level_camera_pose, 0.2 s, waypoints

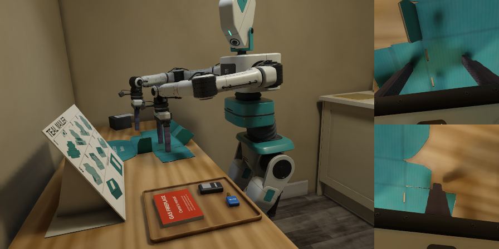R -307 349 1407, -9 100 -3, -32 0 95, 0. L -132 379 1155, 0 100 0, -34 0 94, 127. Base. Camera 393, -1 24 97, 100 6 0
R423587602491600497468500595000 L467595539500600500466500594127 B500500500

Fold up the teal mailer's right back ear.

R422590601492600498467500594000 L467599539500600500468500595128
